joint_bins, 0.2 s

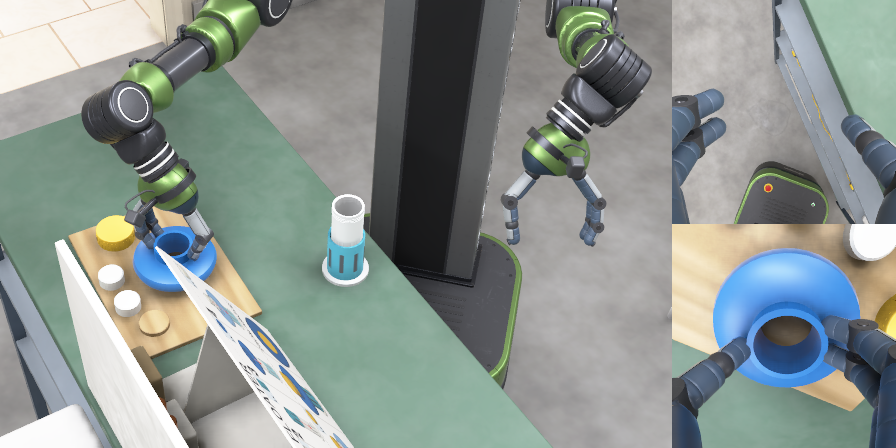R joints 16 24 72 40 -96 91, 609 -300 967, 0 0 -100, -24 -97 0, 50, tips 0 -32 145, 12 35 146, -12 35 146. L joints 9 -2 119 36 -85 95, 547 235 1071, 45 13 -88, 29 -96 0, 86, tips 0 52 145, 12 -51 147, -12 -51 147. Torso joints 782. Base. Camera 1631 163 2145, -68 -15 -72, -23 97 3

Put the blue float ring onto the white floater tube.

128 122 163 131 114 136 71 128 128 128 128 128 128 128 128 128 128 128 128 128 128 128 174 128 128 128 128 128 128 128 128 128 128 128 128 128
